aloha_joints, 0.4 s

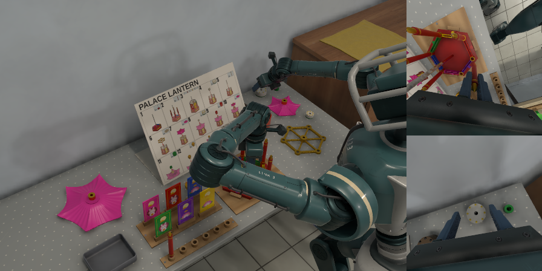R joints 81 33 -99 52 -113 47 -133, 715 -338 41, 56 -15 -81, -26 -97 -1, 66. L joints 114 39 -111 119 104 -77 120, 377 132 156, 0 0 -100, -71 71 1, 13. Torso joints 323. Base. Camera -202 918 1175, 52 -52 -68, -69 -72 2
[1.995, 0.678, -1.944, 2.080, 1.818, -1.337, 2.098, 0.12, 1.416, 0.578, -1.722, 0.901, -1.981, 0.819, -2.318, 0.60, 0.323, 0.000, 0.000, 0.000]

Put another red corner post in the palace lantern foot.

[1.952, 0.641, -1.953, 2.071, 1.776, -1.299, 2.132, 0.00, 1.416, 0.578, -1.721, 0.901, -1.980, 0.819, -2.319, 0.60, 0.323, 0.000, 0.000, 0.000]
